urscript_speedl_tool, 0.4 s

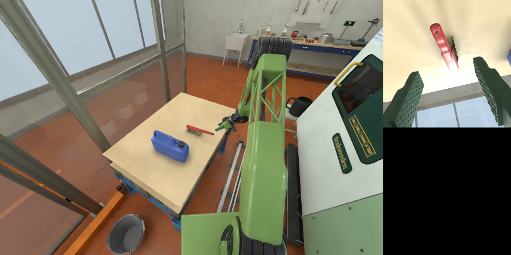R 217 804 833, -58 77 28, -46 -3 -89, 64. Base. Head -3 44. Camera 1741, 0 69 72, 100 0 0

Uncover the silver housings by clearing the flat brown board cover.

speedl(in_tool([0.029, -0.012, 0.152, 0.03, -0.01, -0.03]), a=5)
rq_move(97)
set_base([0.000, 0.000, 0.000])
set_head([0.00, 0.00])
